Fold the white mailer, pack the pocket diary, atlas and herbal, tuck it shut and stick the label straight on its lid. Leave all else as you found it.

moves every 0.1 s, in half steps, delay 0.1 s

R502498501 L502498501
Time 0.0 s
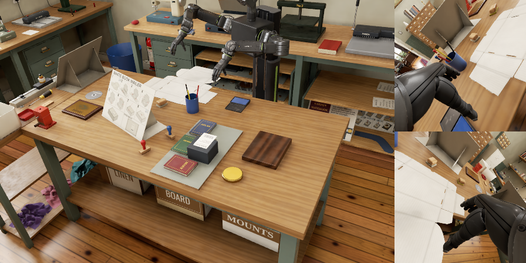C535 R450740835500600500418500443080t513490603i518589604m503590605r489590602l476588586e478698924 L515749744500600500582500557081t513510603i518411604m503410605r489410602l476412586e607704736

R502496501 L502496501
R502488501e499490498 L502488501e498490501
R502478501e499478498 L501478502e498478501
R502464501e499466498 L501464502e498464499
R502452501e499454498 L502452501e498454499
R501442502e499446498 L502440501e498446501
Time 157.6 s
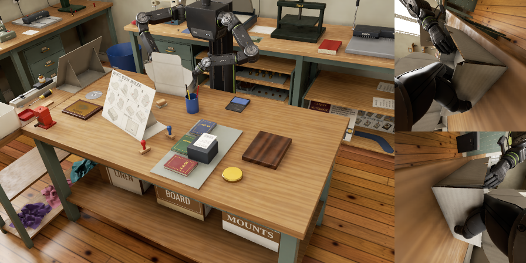C535 R416779793466576444588504453005t507525603i517543604m504543604r489548601l477544591e387693876 L465776768474583451592505460035t511492604i518442606m503447606r489447602l477446591e570728775

L512514497493498504500t501489500i500505499
L510514497492498502500t500488499i500506499m500503499r500503500l500503500
L512514497492498502500t499491499i500508498m500506498r500504500l500504500
L512514497492500502500t499492499i500509498m500508498r500503499l500504500
L514512496494500502500t500492499i499509498m501508498r501504498l500503500
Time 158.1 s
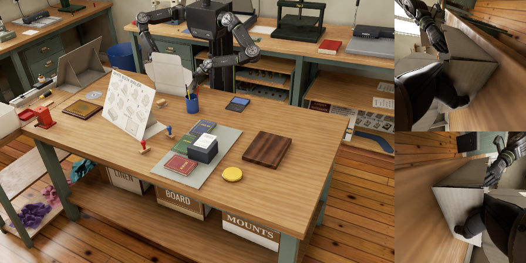C535 R416779793466576444588504453005t507525603i517543604m504543604r489548601l477544591e387692876 L466777768472580447592506460020t511480604i518447605m503448605r489450603l477451591e572729777

L513512495494498502500t500492499i499509498m501508498r501505498
L513512495494498502500t500492498r501504498
L511512495494498502500t501492498i500509497m500508497
L509512496494498502500t501491498i500509497m500508497r500505498
Lt501491498
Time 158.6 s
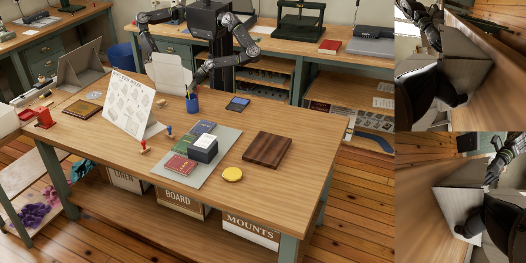C535 R416779793466576444588504453005t507526603i517543604m504544604r489548601l477544591e387692876 L467778768471577444592506460014t510476603i518449605m503450605r490450602l477452592e574730778

Lt501490497i499509497m501509496
Lt502489497i499510497r501505498
Lt502488497m501509496r501506498
Lt502488496i500510496
Lt502483495i500514495m500513495
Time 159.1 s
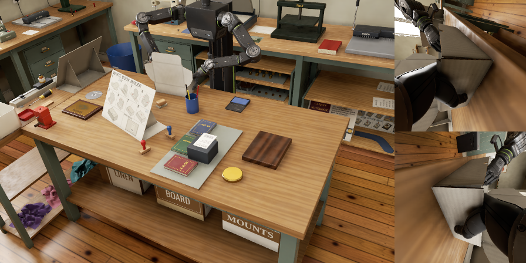C535 R416779793466576444588504453005t507526603i517543604m504544604r489548601l477544591e387692876 L467778768471577443592505461012t510475603i517451605m504451605r489451602l477452592e574730779

L509510496498500501500t502482494i500515495r501506497l500501500
L509510496496504499500t503481494m501513495r501506497
L507512496495506497500
L507512496493510496500t503479492i497514494m501513494
L507514496492512494500
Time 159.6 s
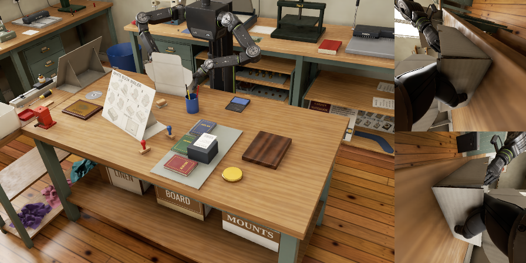C535 R416779793466576444588504453005t507526603i517543604m504544604r489548601l477544591e387692876 L467778768471577443591503459008t510474603i518454605m504454605r490453601l477453592e573730778

L507514494492514492500t504475490i498517493m501515493l500501500
L507514494492514492500t504474490r500503499
L506514492492514494500t507470487i501518492m504511495r500501500
L506516492493512496500
Lt506469485i499518491m502511494l500501500
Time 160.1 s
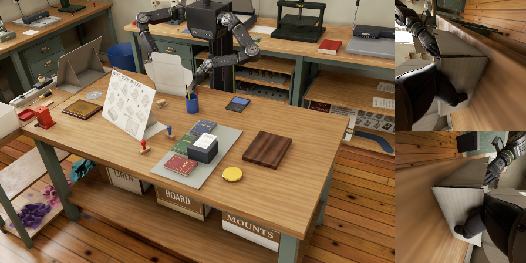C535 R416779793466575444588504453005t507526603i517543604m504544604r489548601l477544591e387692876 L467778768472577442588495452006t511474603i517455605m505456606r490455600l477454592e572727776

hold
hold
hold
hold
L507514494501498512500t505472487i498516492m498509495l500501500
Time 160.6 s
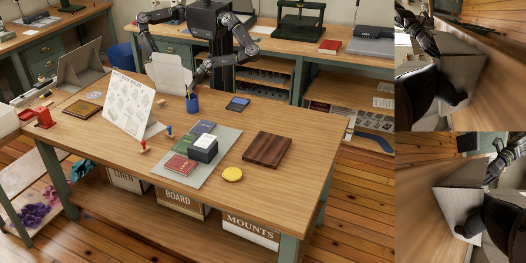C535 R416779793466575444588504453005t507526603i517544604m504544604r489548601l477544591e387692876 L467778767473576441587494451005t512473603i518456605m506457605r490456600l477455592e571727775

L507510494506490521500t504476490i498513493m498508496
L507506494509480533500t503479492i498512494
L507502494513472542500t503481493i497510495m499507496r500499501
L507500496513470542500t503482494i496508496
L509500494512474538500t504483495i500508497m499507497r500501500
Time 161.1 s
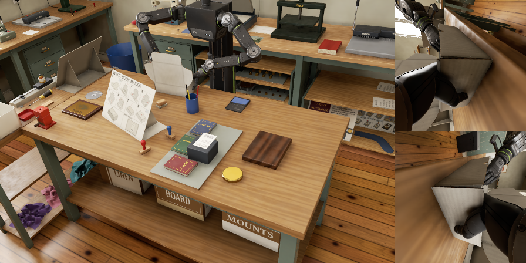C535 R416779793466576444588504453005t507526603i517544604m504544604r489548601l477544591e387692876 L467778768469576443593512465006t510475603i518457604m504455606r490453602l477452592e575733781

L511506493505482528500t504484495i499506498r500503499l500504499
L510512491t505484495i499504499
Ri500493497m500494498 L510518491499496511500m501507496l498507498
L508524490t505484495i500506497r500503499l499506498
L508530490
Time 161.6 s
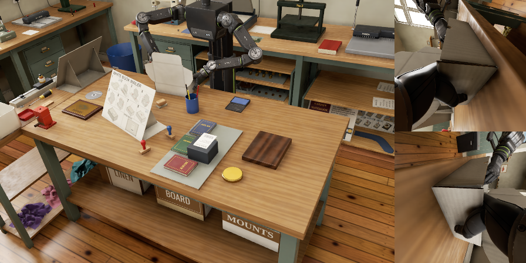C535 R416779793466575444588504453005t507526603i517544604m503544605r489548601l477544591e388692875 L468778768465575444593523473006t509476604i517459604m503455606r489452603l478449593e578736785

L508536490i500505498
L508540490l499506499
L508544490t506485496l499505499
L508544490
hold
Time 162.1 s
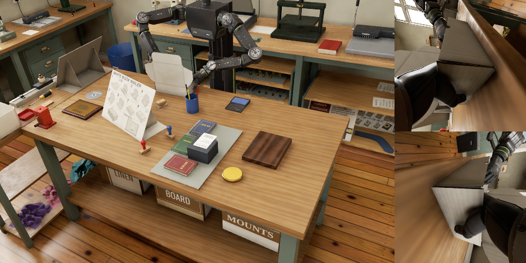C535 R416779793466575444588504453005t507526603i517544604m503544605r489548601l477544591e388692875 L468779768467576444594521474004t506475603i518460604m503456606r489452603l477449593e577736785

hold
R501502496500500500500 L501502496500500500500
Rt500512497m501493497l501500500
hold
hold
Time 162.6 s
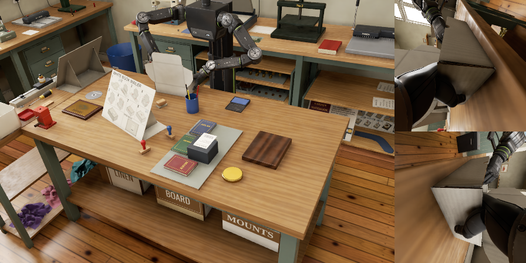C535 R416779792466576445588504452005t507526603i517543604m504543605r489548601l477544591e388692875 L468779768469578445595519474005t506475603i518460604m503456606r489452603l477449593e577736784

hold
R501502502 L501504498496506501500
L501504498493510496500t507485496i499503498m501505497
L503506497488518487500
L503508497485524481500t506485496m500505498l499504499
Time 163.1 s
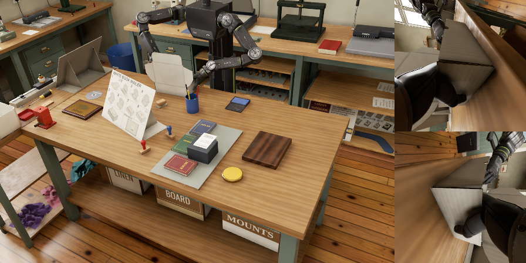C535 R416779792467576444588504453005t507526604i517543604m504543605r489548601l478544591e388692875 L468779768468576444594516469005t507475603i517459604m504456605r489453602l477451593e576734783

L503508495482528478500
L503510495482530478500
L502510493483526482500t504485495m501504498r500502499l500502499
L502512493486522487500
L503512495490516492500t501485495
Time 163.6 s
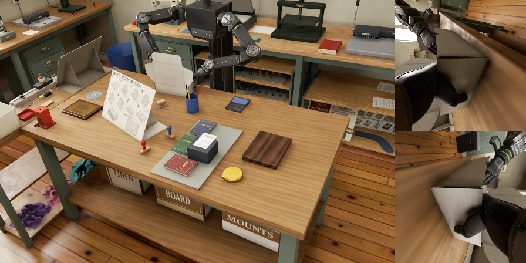C535 R416779793467576444588504453005t507526604i517543604m504543605r489548601l478544591e388692875 L468779767470575441589499454005t510475604i517458604m504457605r489455601l477455591e573728777

hold
L505512495496506501500t499485496i500506498m500502499
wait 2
Lt498485495
Rt499510497i500495499m500495498
R499500498t500503499i500498499m500498499
Rt500499500i500501500m500501500r500501500l500501500 Lt498485495
R501498498t500499500m500501500r500502500l500502500
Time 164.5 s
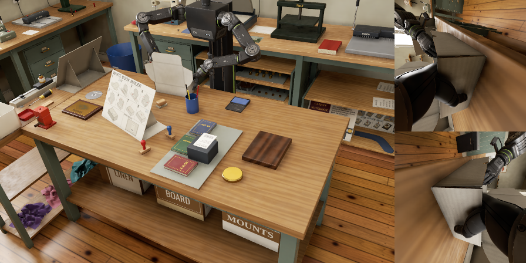C535 R416779793467576444588504453006t508525604i518544604m504544605r489548601l478544591e388692875 L468779768471575441587495451005t509475604i518458605m504458605r489456601l477455591e572727776

R501496498t500498500i500502500m500502500r500503500l500503500
R503494497t500498500i500502500m500502500r500503500l500503500
R503494497t500495500i500507500m500507500r500506500l500506500
R503492497t503489500i500514501m500514500r500509501l498515501
R504488499t505482500i500519501m500517500r500515501l499519501 L503510495
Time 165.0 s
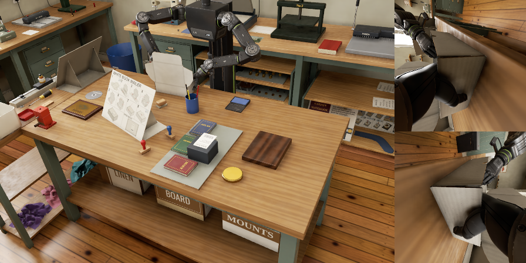C535 R417778792466576444588504453015t508521604i518549604m504549605r489553601l478550591e388691875 L468779767471575441587496451005t509475604i518458605m504457605r489456601l477455591e572727776

R505478503t506476499i500520501m500519500r500518501l498521500
R506464507t504479499i500520500m500519500r500515501l500516499
R507440513t501485500i500519500m500518500r500517500l501514497
R506420517t500495501m500514500r500513499l501509497 Lm500501499
R493412520498496501500t499501501l500507497
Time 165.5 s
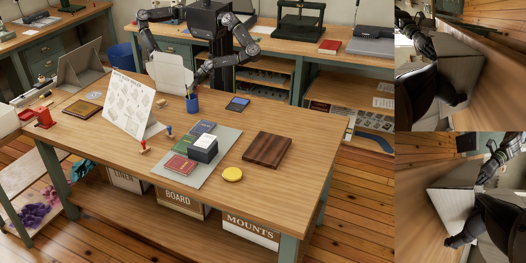C535 R418771793466575444588504453074t513492604i518580606m504578606r489578603l477578591e388683876 L468779767470575442587496451005t509475604i518457605m504457605r489456601l477455591e573727776

R471422524495492503500
R437460521489484505500
R403498517485478506500l500502499
R376526510485480506500
R360534503486484508500
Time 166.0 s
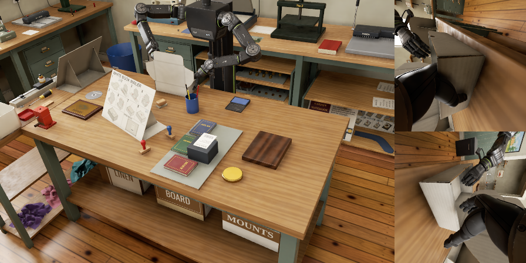C535 R409761797470571436592503460076t513495605i518584605m504583606r489583602l477583589e383687892 L468779767470575442587496450006t509475604i518457605m504457605r489456601l477455591e573727776

R357532492487494507500
R361526474491502506500i499492503
R373518450495514503500i500498501
R388512428499526502500i500499500
R405508405502540499500
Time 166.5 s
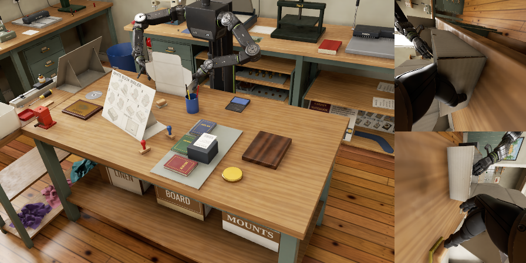C535 R381766793469566432592504462076t513495605i518583606m504583606r489583602l477583589e383703894 L468779767470575442587496450005t508475603i518457605m504457605r489456601l477455591e573727776

R423508388504548499500
R441508379507556496500
R458508379507558496500
R472504394507552496500 L503510495
R484500415503540497500 Lt498486496i499507497m500501500
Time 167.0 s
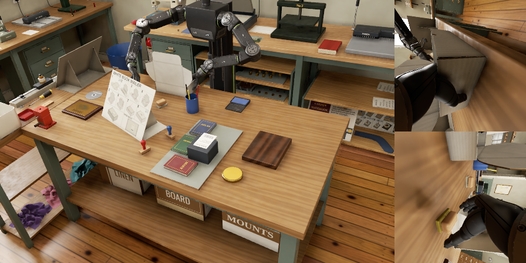C535 R366770773451570448575504434076t513495605i518583605m504583606r489583602l477583589e391703870 L468779767470575442587496450005t508475603i518457605m504456605r489456601l477455591e573727776

R492496444502526499500
hold
hold
hold
hold
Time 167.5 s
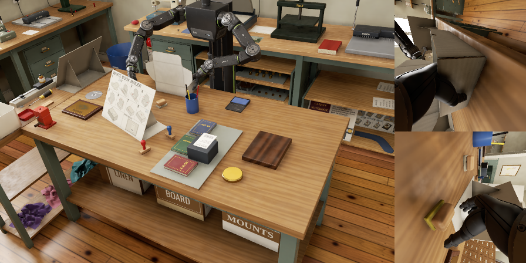C535 R364770764445571457565504424076t513495605i518583605m504583606r489583602l477583589e395703861 L468779767470575442587496450006t508474604i517457605m504456606r489456601l477455591e573727776

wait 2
R502498499
hold
R501498498
hold
R502498499
hold
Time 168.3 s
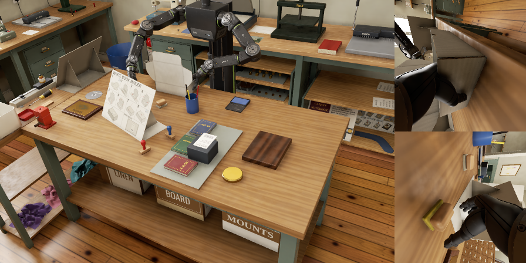C535 R364769764444571457565505424076t513495605i518583605m504583606r489583602l477583589e396703861 L468779767470575442587496450006t508474604i517457605m504456606r489456601l477455591e573727776

hold
hold
R501520498
R501540496
R500556494
R500556494
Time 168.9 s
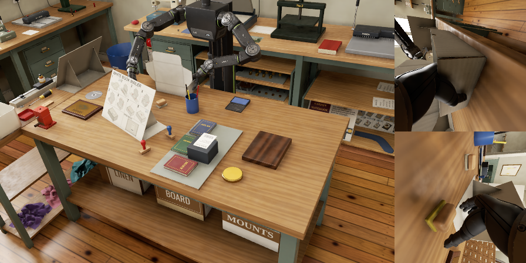C535 R364774763445571457565505424076t513495605i518583605m504583606r489583602l477583589e397707860 L468779767470575442587496450006t508474604i517457605m504456606r489456601l477455591e573727776

R501542498
R502524499
hold
hold
Rt500501500
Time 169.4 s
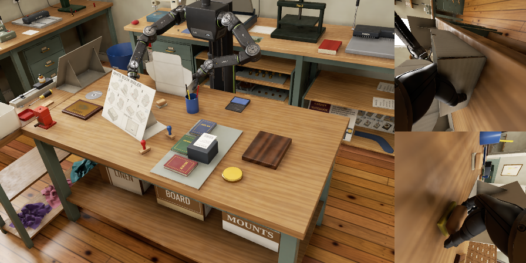C535 R364779763444571457565505424075t513495605i518583605m504583606r489583602l477583589e400713858 L468779767470575442587496450006t508474604i517457605m504456606r489456601l477455591e573727776

hold
Rt500499500i500498500m500498500r500496500l500497501
Rt500499500i500492500m500493500r500491500l500493503
Ri500489500m500489500r500487500l500488503
Ri500489500m500489500r500487500l500489501
Ri500489500m500488500r500494500l500495500
Rt500505501i500501500m500502499r500501500l500503500
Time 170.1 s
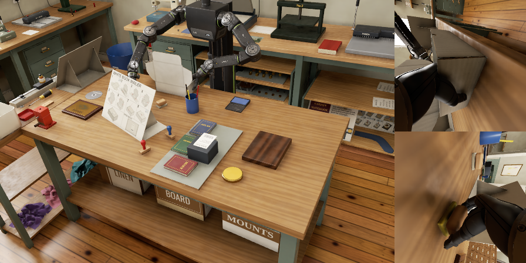C535 R364779763444571457565505424066t513493604i518573606m504572606r489570602l477569592e400713858 L468779767470575442587496450006t508474604i517457605m504456606r489456601l477455591e573727776

Rt500511502i500501500
Rt500513502r500501500
Ri500496500m500499500r500498500l500498500
Rt499504500i500494500
Rt499503500m500497500
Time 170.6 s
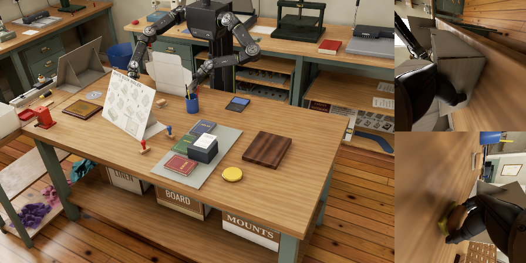C535 R364779763444571457565504424059t513502606i517574605m504574605r489572602l477572592e400713858 L468779767470575442587496450006t508474604i517457605m504456606r489456601l477455591e573727776

Ri500494500r501497500
Rt500504500i500494500r501497500l500499500
Ri500494500
Rt500505500m500498500r500497500
R502496506500492500500
R504494509500482500500t499505500i500493500m500498500r500497500l500499500
R507494519500466500500
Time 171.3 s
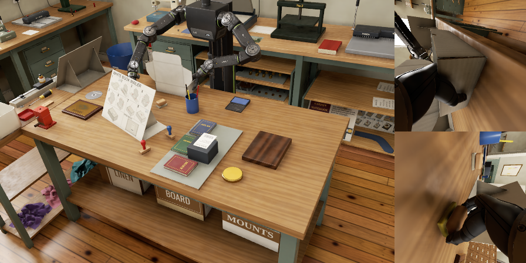C535 R364779763445571456566504425057t513502605i517571606m504572605r489570602l477570592e400713859 L468779767470575442587496450006t508474604i517457605m504456606r489456601l477455591e573727776

R509496525500452500500
R511498528500444500500t500507500m500498500r500497500l500499500
R510498529498444501500
R510500522498456501500e557528448
R508500516e553524451
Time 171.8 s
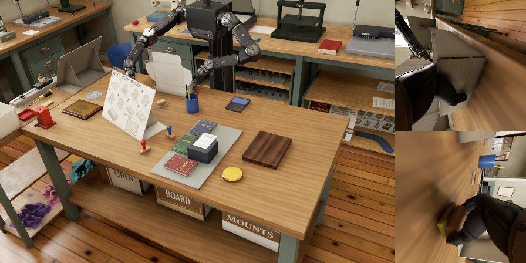C535 R366778767462571441586505450057t512501604i518570606m504571605r489569602l477568592e403718857 L468779767470575442587496450006t508474604i517457605m504456606r489456601l477455591e573727776

R508500508499488498500e538512465
R507498504
R505498503500498500500
hold
hold
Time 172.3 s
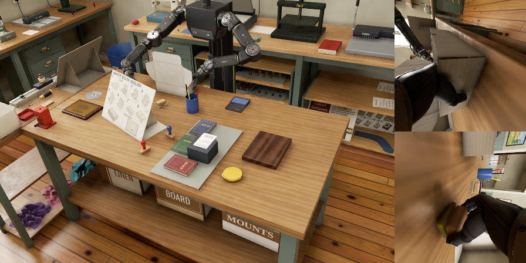C535 R367779768468571437590504458057t512501604i518570606m504571605r489568602l477568592e408719852 L468779767470575442587496450006t508474604i517457605m504456606r489456601l477455591e573727776

hold
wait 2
R504504507501498502500t500504501i500497500m500499500r500499500
R505506511502494501500t500499500i500499500m500499500r500499500e492498510
R505508511i500501500m500501500r500501500l500501500
R504500507t500499500i500502500m500502500r500502500l500502500e486496516
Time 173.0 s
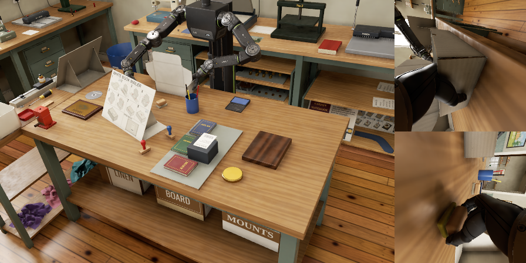C535 R367779769468571437591505460059t512499604i517571606m504571605r489569602l477568592e407719853 L468779767470575442587496450006t508474604i517457605m504456606r489456601l477455591e573727776

R501480504t500498500i500503500m500503500r500503500l500503500e462478530
R500454500t500498500i500503500m500504500r500503500l500503500e446460545
R498436501t500493500i500511500m500511500r500512500l500511497e442446548
R503434503t500495500m500511500r501514500l500512496e450448544
R503452503t500498500m500508500
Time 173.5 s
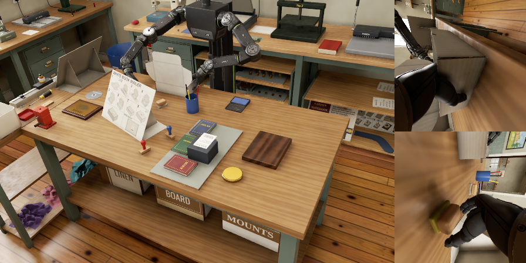C535 R367772769469571437592505460076t512493604i517582606m503581605r489580603l477579590e398712861 L468779767470575442587496450006t508474604i517457605m504456606r489456601l477455591e573727776

R503472503l499505498
R502488501
hold
hold
hold
R508502523492506500500t500506500i500496500m500494500r500495500l500496502
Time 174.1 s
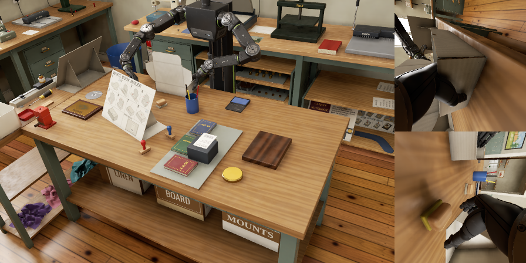C535 R367768769469571437592505460077t512494604i517584606m503584605r490585602l476584588e396710863 L468779767470575442587496450006t508474604i517457605m504456606r489456601l477455591e573727776

R517504549483514498500t500511500i500490500m500489500r500490500l501491504
R531508585470522495500t500511500i500490500m500488500r500489500l501490504
R541506611463528493500t500510500i500491500m500488500r500489500l500489502
R557498624461530492500t500511500i500491500m500488500r500489500l500489501
R571488622465528495500t500505500i500490500m500495500r500490500l500497500
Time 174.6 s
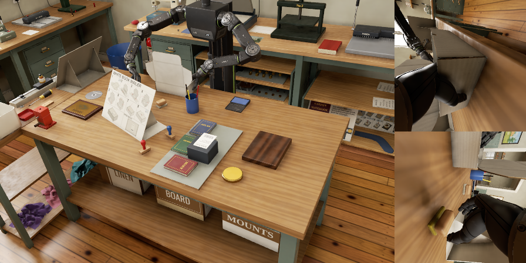C535 R372770782462562431586496449051t512507605i517572606m504570605r490572602l477571592e386712891 L468779767470575442587496450006t508474604i517457605m504456606r489456601l477455591e573727776

R587476610476522496500t500504500i500497500m500495500r500495500l500497499
R601468593487516497500t500503500i500496500m500498500r500497500l500498500
R615460569499506498500
R626458546512498497500i500496500l500499500
R635460518526490497500t501507499i500495499m500498500
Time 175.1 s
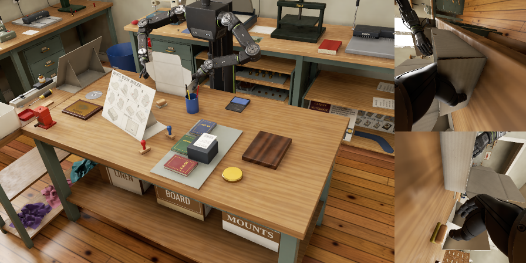C535 R390764801455554429579488440037t513514605i517564606m504563605r490564602l477566592e385711912 L468779767470575442587496450006t508474604i517457605m504456606r489456601l477455591e573727776

R637468501538484496500t500501500i500500499m499500500
R631482486548480500500m500501500
R616502478550478501500m500501500
R580538475540484504500t500499500
R541570477526490504500
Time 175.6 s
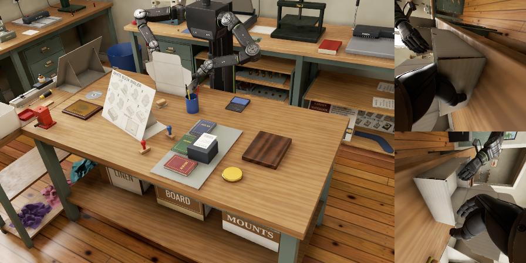C535 R416761800463571440585500448035t513515605i517563605m503564605r490564602l477566592e384687890 L468779767470575442587496450005t508474604i517457605m504456606r489456601l477455591e573727776

R513586480 L503510495
R500586484
R496570486502498499500
R495554489
R498534492
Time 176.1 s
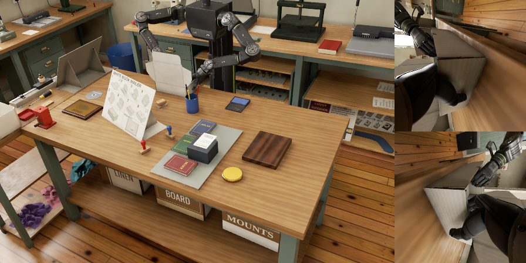C535 R418776796464576445587505451035t513515605i517563605m503564605r490564602l477566592e385696882 L468779767470575442587496450005t508474604i517457605m504456606r489456601l477455591e573727776

hold
hold
hold
hold
Rt500505500i500496500m500495500r500494500l500495500
hold
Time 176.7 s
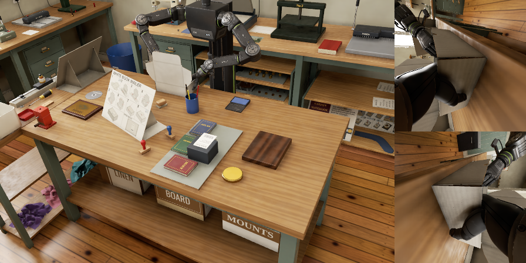C535 R418779795465576445587505451035t513515605i517563605m503563605r490563602l477565592e386698881 L468779767470575442587496450005t508474604i517457605m504456606r489456601l477455591e573727776

Rt500505500m500495500r500494500
Rt500505500i500496501m500495500r500494500l500495500
Rt500505500m500495500r500494500l500495500
Rt500505500i500495500m500495500r500494500l500495500
Rt500499500i500493500m500495500r500494500l500495500
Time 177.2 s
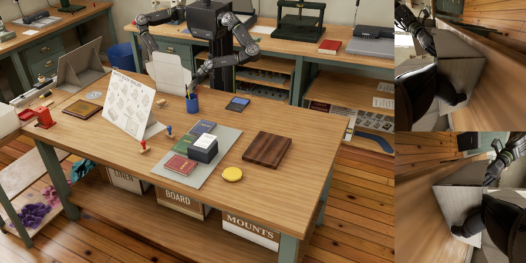C535 R418779795465576445587505451020t513523605i517557606m503555605r490553603l477557592e386698881 L468779767470575442587496450005t508474604i517457605m504456606r489456601l477455591e573727776

Ri500493500m500495500r500494500l500495500
Ri500494500m500494500r500494500l500495500
Ri500493500m500494500r500494499l500495500
Ri500493500m500494500r500495499l500495500
Ri500493500m500494500l500495500
